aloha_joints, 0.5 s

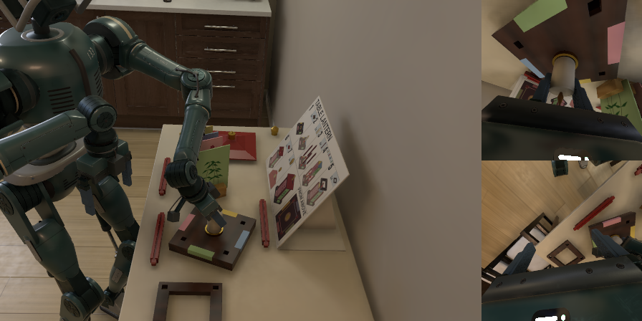R joints 94 51 -82 121 -83 98 -109, 374 -182 240, 0 0 -100, 0 100 0, 110. L joints 83 0 -106 67 -113 92 -48, 533 37 76, 25 42 -87, -87 50 0, 39. Torso joints 414. Base. Camera 981 -742 895, -37 73 -57, 88 48 5
[1.448, -0.007, -1.845, 1.167, -1.973, 1.602, -0.845, 0.35, 1.632, 0.886, -1.435, 2.120, -1.441, 1.706, -1.896, 1.00, 0.414, 0.000, 0.000, 0.000]

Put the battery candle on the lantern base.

[1.432, -0.013, -1.854, 1.148, -1.982, 1.587, -0.848, 0.26, 1.632, 0.885, -1.436, 2.117, -1.442, 1.706, -1.898, 1.00, 0.414, 0.000, 0.000, 0.000]
